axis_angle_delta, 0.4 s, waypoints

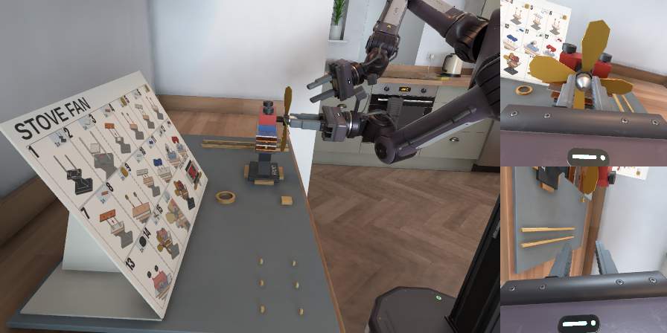R 581 -116 204, 89 24 -40, 34 23 91, 34. L 652 64 165, 100 -3 1, -3 -99 16, 23. Base. Camera 757 853 381, 0 -91 -40, -100 -2 5

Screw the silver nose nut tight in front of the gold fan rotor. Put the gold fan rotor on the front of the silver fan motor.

right position: 0.1 0.0 0.0; rotation: 0.61 0.79 0.08 0.1
left position: 0.2 0.0 -0.1; rotation: 1.00 -0.02 0.00 52.9; gripper: 0.0
base: 0.0 0.0 0.0
